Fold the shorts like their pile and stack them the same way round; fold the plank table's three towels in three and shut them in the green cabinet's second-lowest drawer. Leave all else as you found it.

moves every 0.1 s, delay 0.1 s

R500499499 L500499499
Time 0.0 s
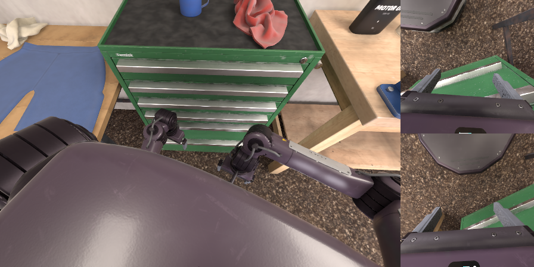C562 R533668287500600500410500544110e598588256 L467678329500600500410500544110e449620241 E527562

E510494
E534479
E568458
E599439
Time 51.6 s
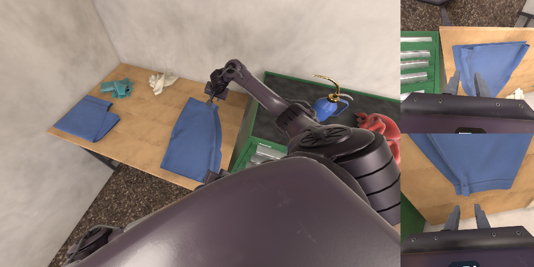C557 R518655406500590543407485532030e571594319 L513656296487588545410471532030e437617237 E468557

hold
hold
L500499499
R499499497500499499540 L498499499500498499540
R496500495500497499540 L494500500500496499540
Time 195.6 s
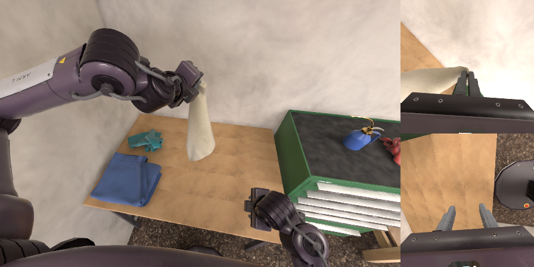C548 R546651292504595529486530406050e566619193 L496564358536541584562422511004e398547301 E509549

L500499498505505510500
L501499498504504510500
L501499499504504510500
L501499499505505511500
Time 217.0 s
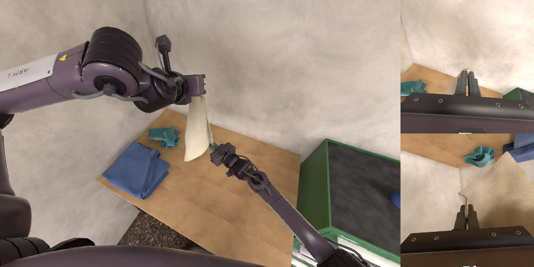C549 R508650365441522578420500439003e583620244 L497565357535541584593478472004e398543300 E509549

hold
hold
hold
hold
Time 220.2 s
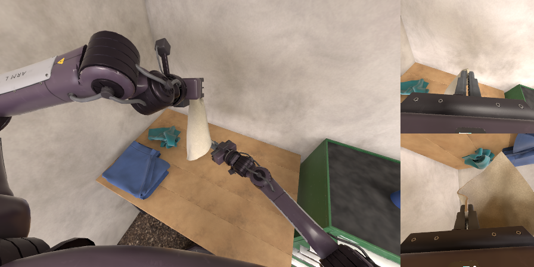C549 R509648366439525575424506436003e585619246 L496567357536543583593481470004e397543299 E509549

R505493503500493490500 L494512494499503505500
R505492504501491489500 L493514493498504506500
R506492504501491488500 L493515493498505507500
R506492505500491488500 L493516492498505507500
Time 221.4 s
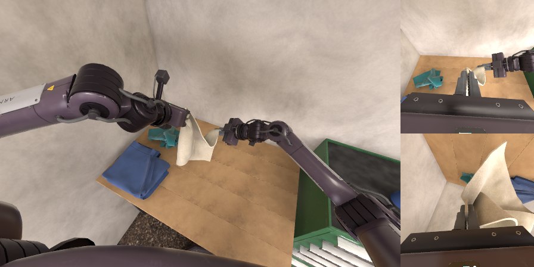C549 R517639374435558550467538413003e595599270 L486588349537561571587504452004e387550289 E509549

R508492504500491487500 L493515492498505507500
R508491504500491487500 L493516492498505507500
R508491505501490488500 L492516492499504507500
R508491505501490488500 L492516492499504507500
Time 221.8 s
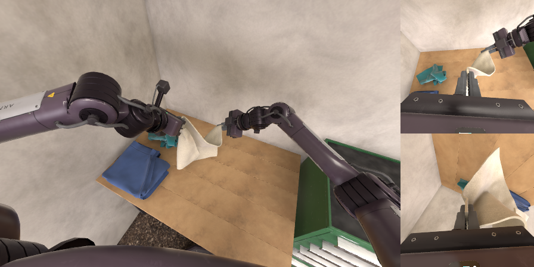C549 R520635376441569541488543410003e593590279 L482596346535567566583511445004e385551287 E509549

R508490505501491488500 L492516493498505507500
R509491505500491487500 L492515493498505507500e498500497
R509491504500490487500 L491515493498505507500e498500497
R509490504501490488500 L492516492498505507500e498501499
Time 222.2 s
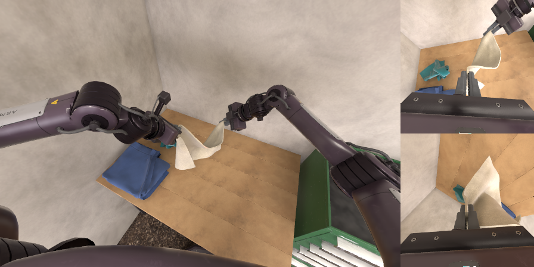C549 R524632379449579534509544411003e589580286 L478603343532572562577518439004e383553285 E509549

R509491504501491488500 L492516492498505507500
R509490505501491488500 L492515492498505507500
R509491505500491487500 L492516492498504506500
R509491505500491487500 L492516493498504506500
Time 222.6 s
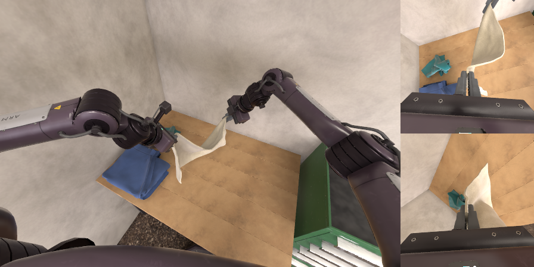C549 R527628382460587528530541414003e584570293 L474611340529577557570523433004e382553283 E509549

R509491504501491488500 L492515493498505507500
R509491504501492489500 L493513493498505506500
R509492503501492490500 L494512493498504506500
R507493502500493491500 L495510494499503505500
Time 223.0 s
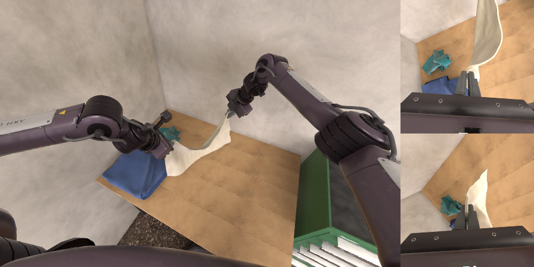C549 R531625385473593525548535420003e575561297 L471618338525581552564527428004e382554282 E509549

R506494502500495493500 L496509495499503504500
R505494500501496494500 L497507496499502503500
R505496499501496495500 L498505497500502503500
L499502497
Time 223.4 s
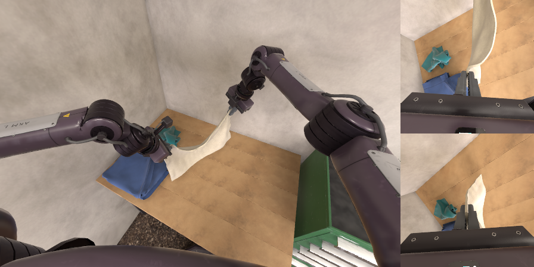C549 R534622387481595524557530424003e567555299 L469622337523583550559529425004e382555282 E509549

hold
R501498496
hold
R501499496
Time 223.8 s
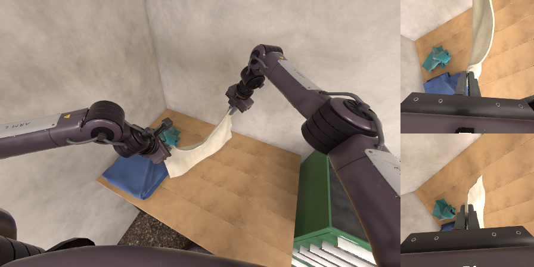C549 R534622388482595524559530425003e565555300 L468622336522584550558530425004e382555282 E509549

hold
hold
hold
hold
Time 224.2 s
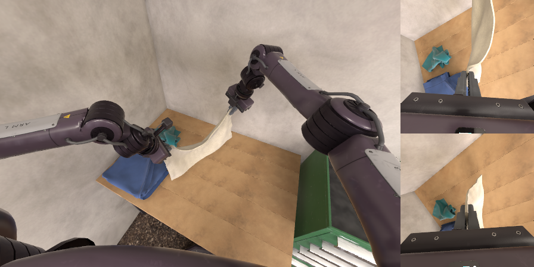C549 R534622388482595524559530425003e565555300 L468622336522584550559530425004e382555282 E509549

hold
hold
hold
hold
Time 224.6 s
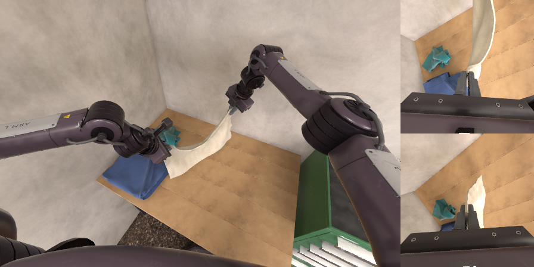C549 R534622388482595524559530425003e565555300 L468622336522584550559530425004e382555282 E509549

hold
hold
hold
hold
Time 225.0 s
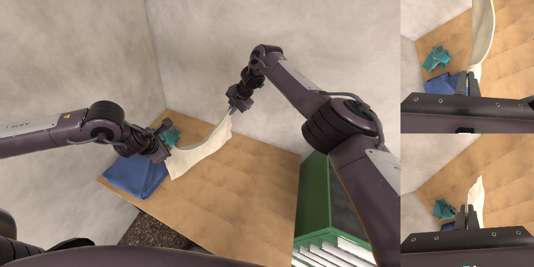C549 R534622388482595524559530425003e565555300 L468622336522584550559530425004e382555282 E509549

hold
hold
hold
hold
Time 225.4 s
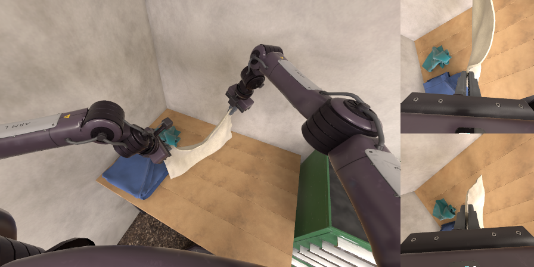C549 R534622388482595524559530425003e565555300 L468622336522584550559530425004e382555282 E509549

hold
hold
hold
hold
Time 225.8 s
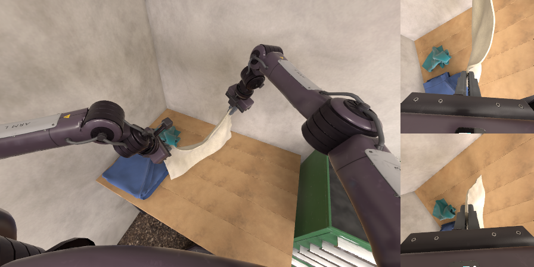C549 R534622388482595524559530425003e565555300 L468622336522584550559530425004e382555282 E509549

hold
hold
hold
hold
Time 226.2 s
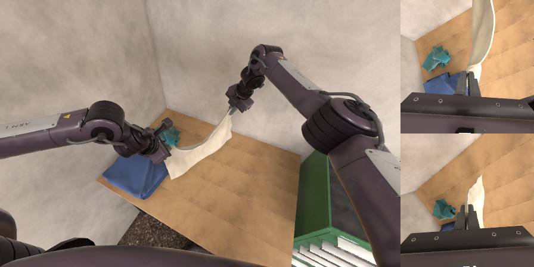C549 R534622388482595524559530425003e565555300 L468622336522584550559530425004e382555282 E509549

hold
hold
R502505496 L501505498499500501500
R502511496 L501511498
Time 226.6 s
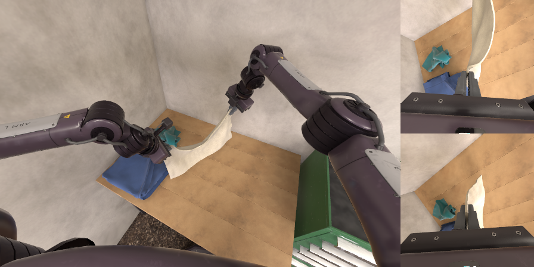C549 R534622388482595524559530425003e565555300 L468622336522584550559530425004e382555282 E509549

R503515497 L501515498500500501500
R504517497 L501517497500500501500
R504521495 L502520495499499502500
R505523493 L503523494498499502500
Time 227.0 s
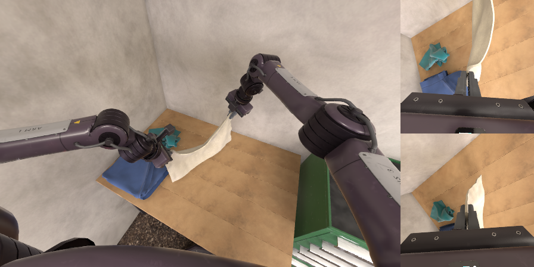C549 R535630388482595523559530425003e565558299 L468630336520585549559530425004e383558283 E509549

R507526492 L504526492498500502500
R508527491 L504528491498500503500e509508511
R508528490 L505528490499499503500
R509528489 L506527489499499502500
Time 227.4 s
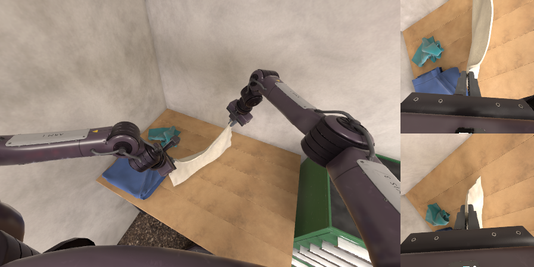C549 R537642385482595523559530425003e569564298 L470642333517587546558529424004e386561286 E509549

R509526487 L507526488499500502500
R510525486501500500500 L509525486500500502500
R512523483502500501500 L511523483501500502500
R514522480 L514521481502500502500
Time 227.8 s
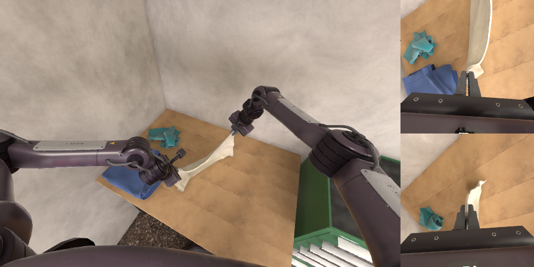C549 R541654381482595524558530425003e576572295 L473654328513588546558530425004e390567290 E509549

R516521478502500502500 L516520479
R517521477502500502500 L517521478502500501500
R516520478502499502500 L516521479503500502500
R514520479502499502500 L515520480
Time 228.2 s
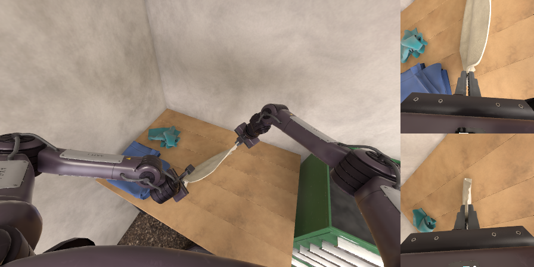C549 R548664372479594527558534426003e589579287 L480664319511587548558534426004e396575294 E509549

R514520480502500502500 L514520480502501502500
R515520480502500502500 L514520480503501502500
R515520479503500502500 L514520480503500502500
R515520479503500502500 L515520480502500502500
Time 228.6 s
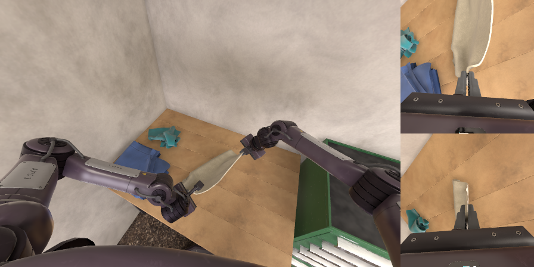C549 R554673364477593530557538427003e598584279 L486673311509585551556538427004e405582298 E509549

R515520479503500502500 L515519479502500501500
R514519479503500502500 L515519479503500501500
R514518479503499502500 L514519479503500502500
R515518479503499502500 L514518479503500502500
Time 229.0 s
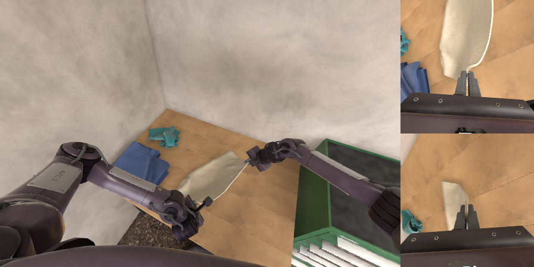C549 R561682355474591534555542428003e605588269 L493682302507584555556542428004e417590301 E509549

R515517479503500502500 L515517479503500503500
R515516478504500503500 L515516479504500503500
R515516478504500503500 L515516478504500503500
R515516478504500503500 L516516477504501503500
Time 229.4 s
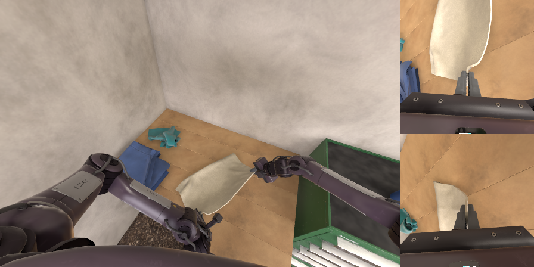C549 R568690346471588538554548431003e611590260 L500690293503581559554548431004e429600298 E509549

R515515479504500503500 L515515478504501503500
R515514479504500503500 L514514479504500502500
R513513481504500503500 L512513481503500502500
R511512483504500502500 L511512483503500502500
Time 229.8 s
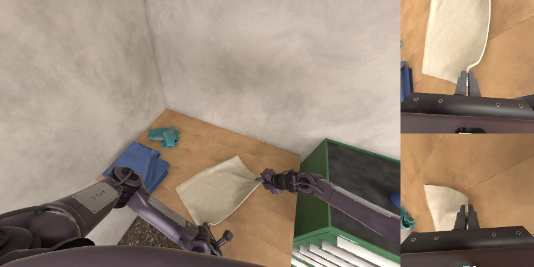C549 R575697337467584542552554433003e615591251 L507697284500577563551554434004e441608292 E509549

R510510485504500502500 L509511486503500502500
R508508487503500502500 L508509488503500502500
R506506490503500502500 L506507490502500502500
R504505493502500502500 L505505492502500502500
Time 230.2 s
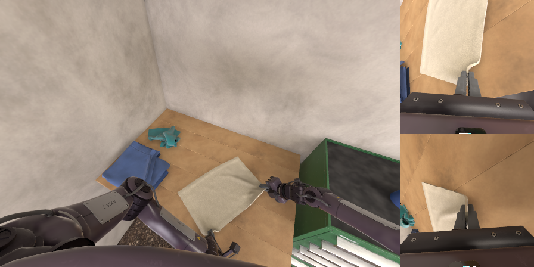C548 R579702331464581547550559436003e616592246 L511701279498575567550559436004e450613286 E509549

R502502496 L502502495
R500500498
hold
hold
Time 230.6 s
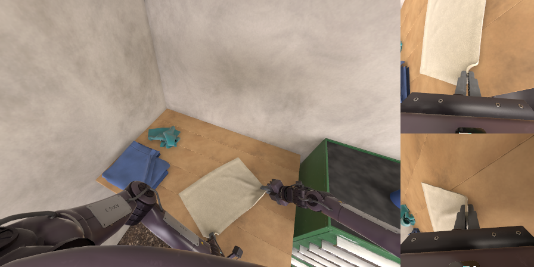C548 R580703330463580547549560437003e616592245 L512702277497574567549560437004e453615284 E509549

hold
R499498499501500500500
L498500500
L497501500
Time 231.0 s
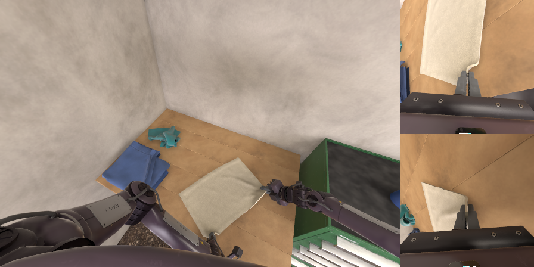C548 R580703330463580548549560437003e616592245 L512702277497574567549560437004e453614284 E509549

hold
L499500500
hold
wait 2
R499499499500500500532 L499499499501500500531
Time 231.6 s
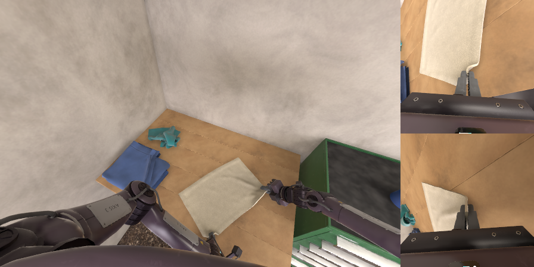C548 R580703330463580548549561437003e616592245 L512703278497574567549560437004e453614284 E509549

hold
L499500500500500500500
hold
hold
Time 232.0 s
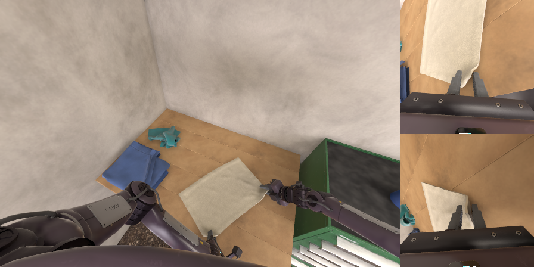C548 R580703330463580548549560437026e616592245 L512703278496573568549561437028e453614284 E509549

hold
hold
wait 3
R500498499 L500500496
R501495497 L501496493
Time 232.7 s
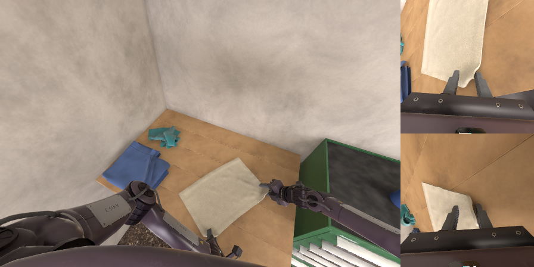C548 R581703330463580548549561437035e616592245 L512702278496573568549561437033e453614284 E509549

R502491495 L501491489
R504489493e507490497 L499487488
R504488492 L499486487
R504486493 L499485487
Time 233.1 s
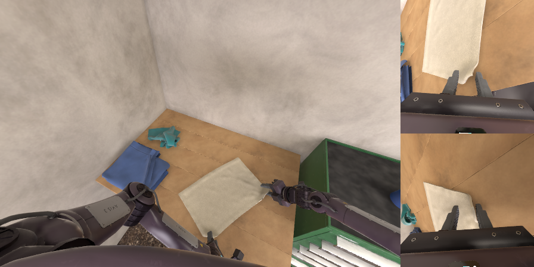C548 R582700328463580548549560437035e618589243 L512699274496574568549560437035e451615283 E509549

R504485492 L499484489
R505484492 L499484491
R504485493499501500500 L500485494499502500500
R501486495 L500487497497504501500
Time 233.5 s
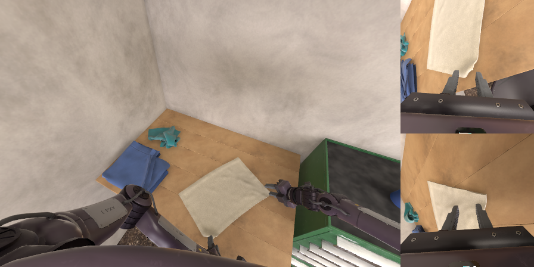C548 R584694325463580548549560437035e622584239 L512692270497574567549560437035e449616282 E509549

R499486498498503500500 L499488500496505501500
R499486499496505500500 L498488501495505500500
R498487500495505500500 L497487502495505500500
R497488500495506499500 L497487502495505501500
